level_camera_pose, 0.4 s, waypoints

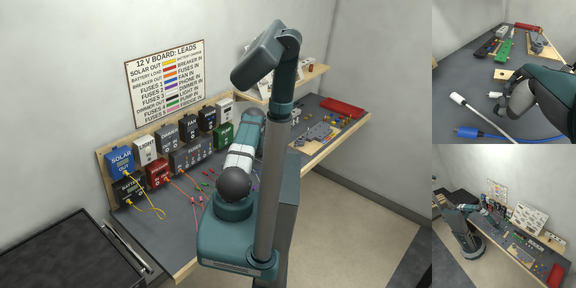R 215 1097 1443, -35 85 39, 79 5 61, 11, tips 17 29 107, 17 66 108, 7 43 75. Base. Camera 1951, 0 57 82, 100 0 0
R554774611465585539579505561011t500500500i500500500m500500500 B500500500

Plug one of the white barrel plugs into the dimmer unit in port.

R552779612464585538578505562012t500499500i499501500 B500500499
